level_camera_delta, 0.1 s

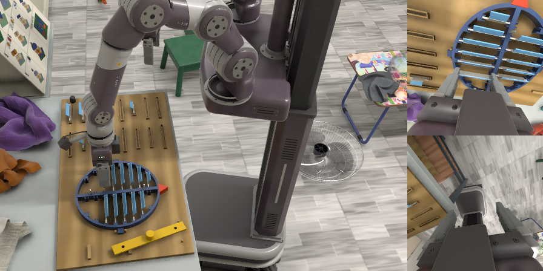R -120 983 1359, 0 100 0, 12 0 99, 94. L -211 1016 861, -2 100 0, 17 0 -99, 69. Base. Camera 1072, 4 71 70, 100 -5 0

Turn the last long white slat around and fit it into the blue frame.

R500500500 L498503500501500499492 B500500500
